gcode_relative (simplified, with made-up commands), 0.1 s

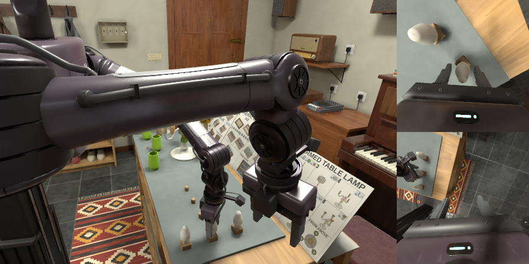R 530 -362 369, 18 11 -98, 53 -85 0, 68. L 490 -59 65, 0 0 -100, -58 -82 -1, 54. Base. Camera 325 -672 714, 16 90 -41, 99 -17 1

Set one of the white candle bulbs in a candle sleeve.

T2 G91 G1 X0.0 Y0.0 Z0.0 A0.0 B0.0 C0.0 S14.0
